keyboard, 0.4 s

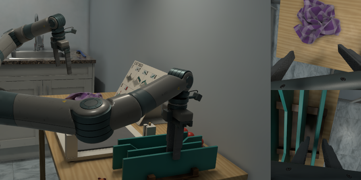R 154 469 985, 0 100 0, 38 0 -92, 36. L -378 326 1691, 8 97 23, 62 13 -77, 128. Base. Camera 565, 1 25 97, 100 -5 0

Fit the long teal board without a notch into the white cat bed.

R> f16
